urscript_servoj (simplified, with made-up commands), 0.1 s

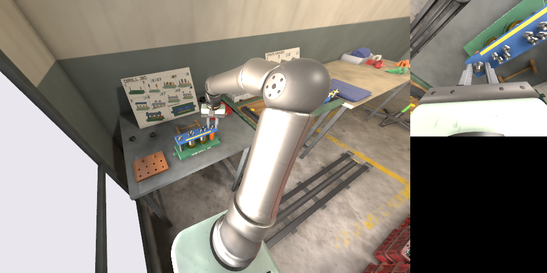R joints 52 22 47 104 -18 61 -154, 500 -118 117, 1 -1 -100, 41 91 0, 29. Torso joints 407. Base. Head -22 46. Camera 7 120 599, 64 -26 -72, -37 -93 0
servoj([0.9110, 0.3808, 0.8193, 1.8218, -0.3210, 1.0624, -2.6872])
rq_move(187)
set_torso([0.407])
set_base([0.000, 0.000, 0.0000])
set_head([-0.3809, 0.8032])

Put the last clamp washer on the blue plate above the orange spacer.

rq_move(168)
set_head([-0.3794, 0.8031])
